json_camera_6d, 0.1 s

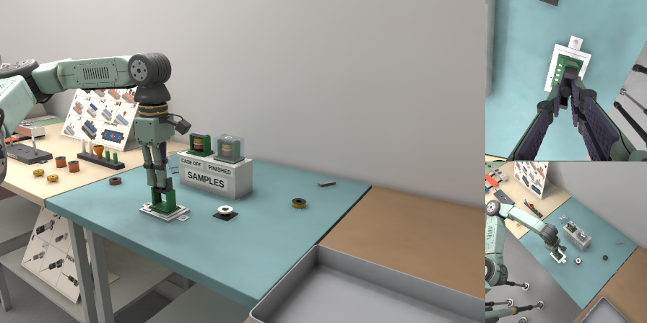R -194 37 850, 1 95 32, -33 31 -89, 14. Base. Camera 397, 0 -95 -32
{"arm": {"position": [-0.194, 0.037, 0.850], "rotation": [0.944, 0.098, -0.316, -0.331, 0.307, -0.892], "gripper": 0.014}, "base": [0.000, 0.000, 0.000]}

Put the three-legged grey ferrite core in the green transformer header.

{"arm": {"position": [-0.194, 0.042, 0.851], "rotation": [0.944, 0.097, -0.317, -0.331, 0.307, -0.892], "gripper": 0.000}, "base": [0.000, 0.000, 0.000]}
